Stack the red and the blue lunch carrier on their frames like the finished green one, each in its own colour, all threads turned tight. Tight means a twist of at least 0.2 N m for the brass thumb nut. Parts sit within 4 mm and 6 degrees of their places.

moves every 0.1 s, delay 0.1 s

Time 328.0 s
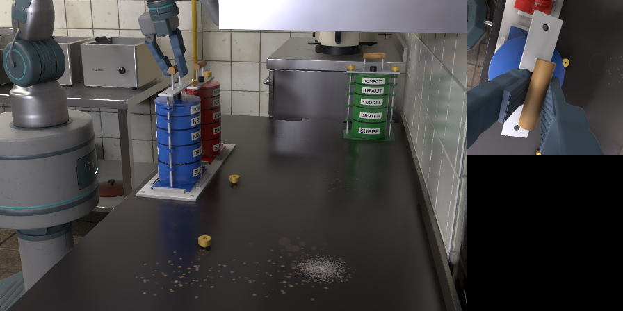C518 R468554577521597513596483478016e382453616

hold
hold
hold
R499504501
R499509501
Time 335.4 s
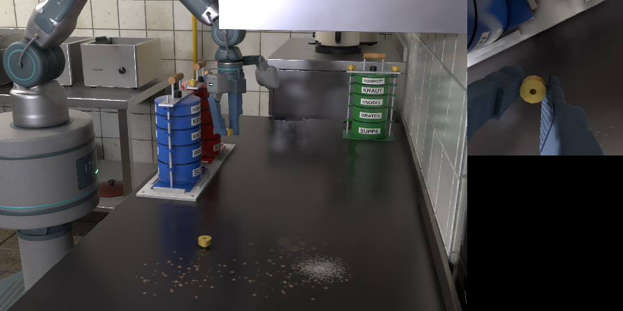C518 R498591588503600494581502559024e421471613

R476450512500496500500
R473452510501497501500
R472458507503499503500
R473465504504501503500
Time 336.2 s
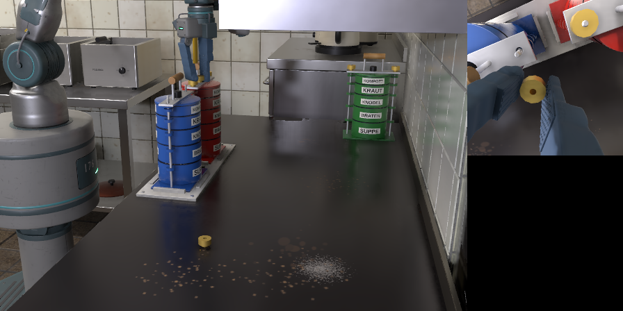C518 R479560595501600499578500562024e396456620

hold
hold
R494499501
R489499502
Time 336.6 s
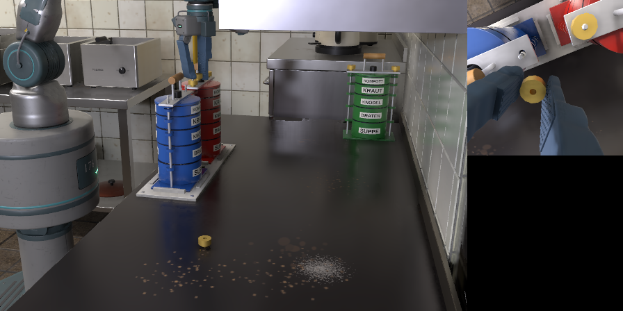C518 R479559595500600500579500562024e396456619

R485499502
R485499502500501500500
R486501502
R489503502
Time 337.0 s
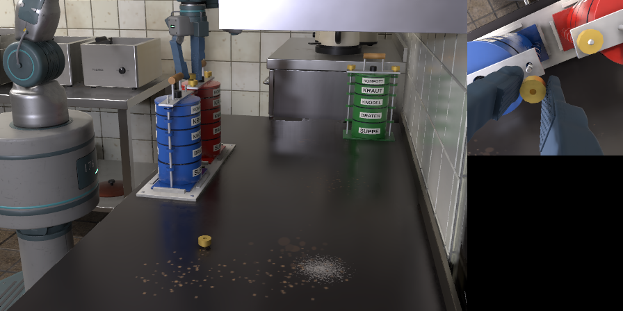C518 R474560595500600500579500561024e391455620

R493505502500500501500
R497505501
R499505500
R499504500
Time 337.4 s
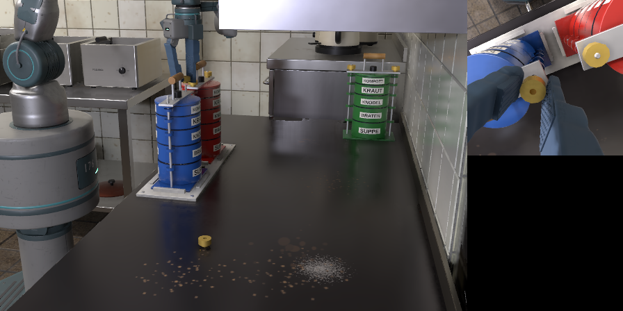C518 R471562596499600500579501561024e390455621

R499503500
R499502501
hold
hold
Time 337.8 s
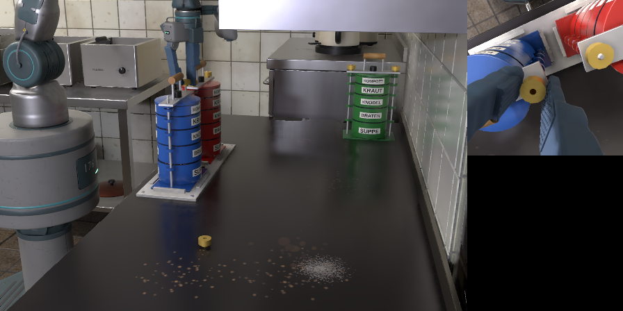C518 R471563596499600500579501561024e391455620

hold
R499501500
R499504500
R499505500
R499503501
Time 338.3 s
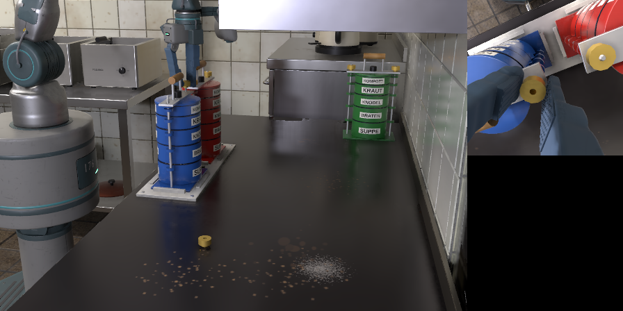C518 R471565596499600500579501561024e392455620

R499501501
R499501501
hold
hold
R501500498500521500500
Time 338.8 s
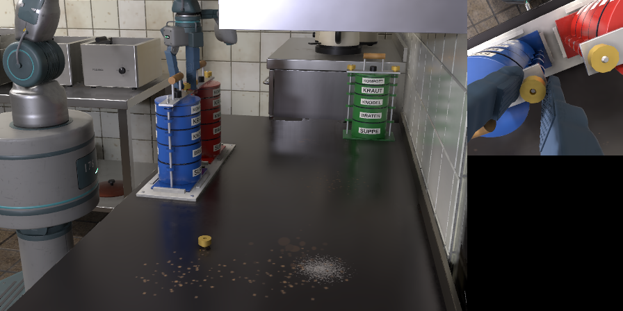C518 R471566596499600500579501561024e392455620

R502500496500541500500
R501500495500552500500
R500500494499552500500
R499500494499553500500
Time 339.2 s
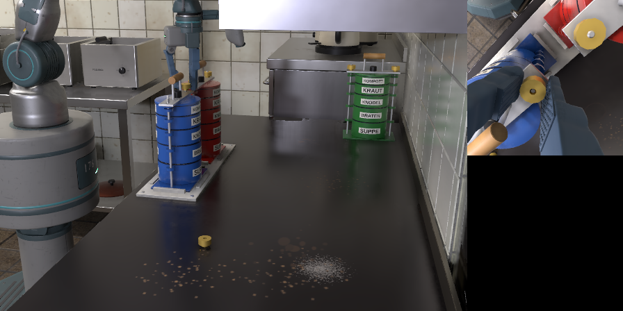C518 R472566594499600501598501520024e393455620

R498500494499553500500
R497500494499553500500
R496500495499553500500
R495500496499553500500
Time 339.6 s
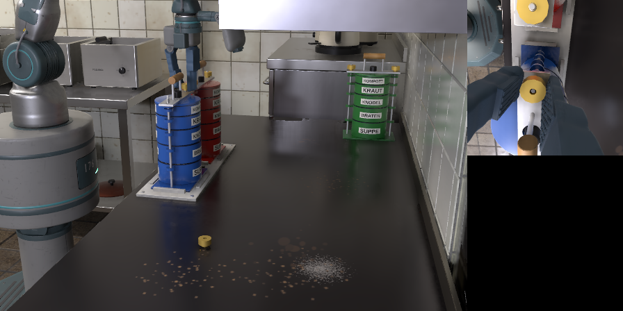C518 R471566592500600500585500448024e393455619

R495500496499549500510
R497500497500532500509
R499500497
hold
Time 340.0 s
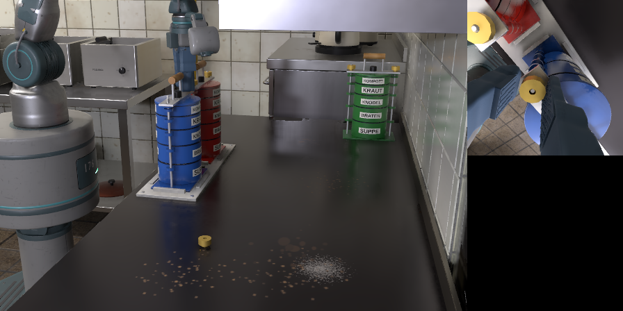C518 R470566591500600500537500407034e392455619

hold
R499499500499500500500
hold
hold
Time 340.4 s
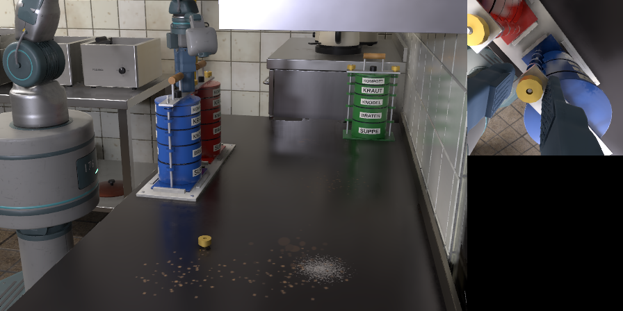C518 R470566590500600500536500407033e392455619

hold
R501498503499475500500
R503498506499451499500
R504498507498438498500
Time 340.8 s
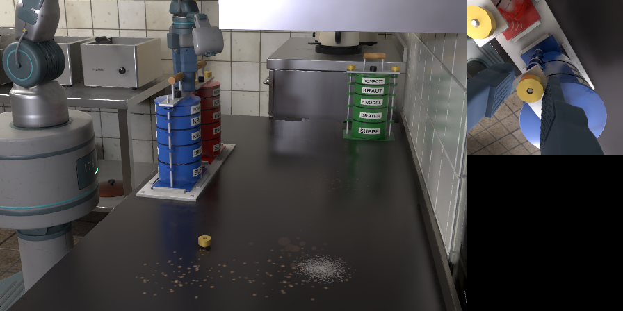C518 R471566591500600499555499417033e392455619

R503499507499438498500
R502498508499437498500
R501499508500437498500
R498498508501438497500
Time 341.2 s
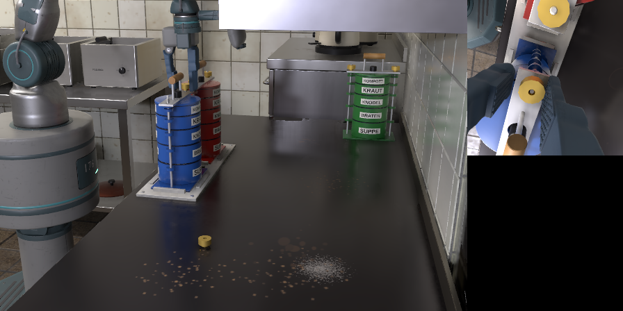C518 R472566594503600499599497491033e391455620

R496499506501442498485
R496499504501462498500
hold
R498499501500498500500
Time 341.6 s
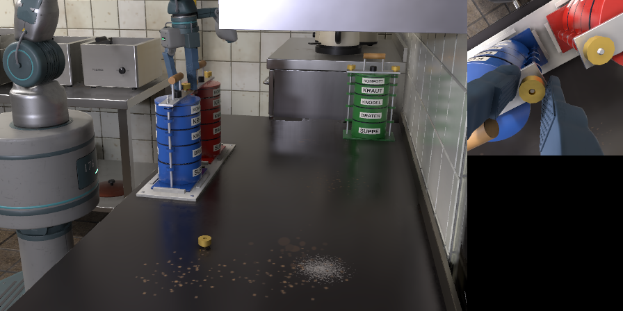C518 R471566596506600503584494554025e390454620

hold
hold
R499499500500505500500
R500499498500525500490
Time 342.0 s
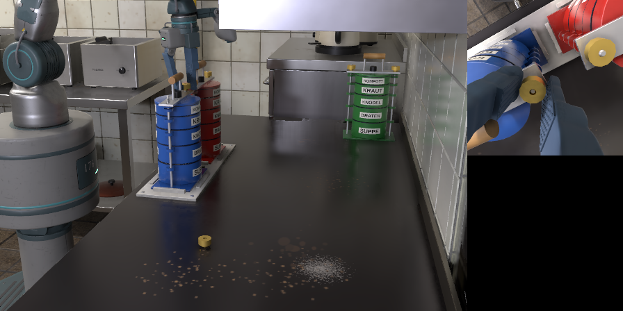C518 R471566596505600503584494554025e390454620

R500499496500548500500
R500499494500560500500
R498499494500562500500
R497499494500563500500
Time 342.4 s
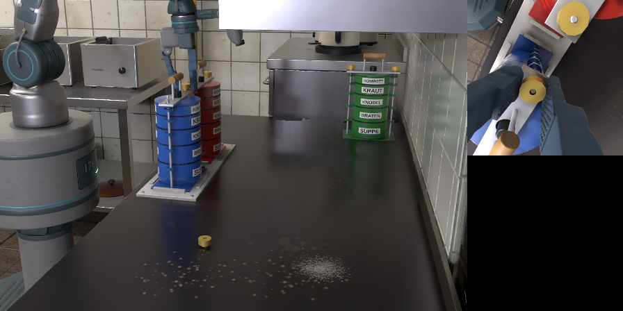C518 R472566594506600499599494491025e390454620

R495499494499563500500
R494499495499563500500
R494499496499559500510
R496499497500538500509
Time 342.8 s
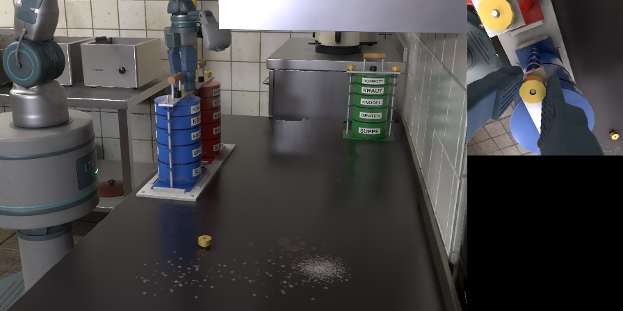C518 R470566591503600494556493417025e390454620

R499498499500511500500
R502498501499478500500
R504499504499453500500
R505499506500440500500
